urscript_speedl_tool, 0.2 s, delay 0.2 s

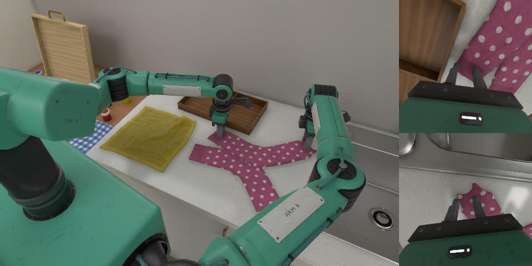R 377 743 683, -1 100 -5, -19 -5 -98, 34. L 64 743 752, 0 100 0, -28 0 -96, 34. Base. Camera 757, -2 71 71, 100 3 0

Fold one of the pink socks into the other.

speedl(in_tool([0.004, 0.013, -0.011, 0.00, 0.00, 0.00]), a=5) # right
rq_move(176) # right
speedl(in_tool([-0.002, 0.010, -0.022, 0.00, 0.00, 0.00]), a=5) # left
rq_move(176) # left
set_base([0.000, 0.000, 0.00])
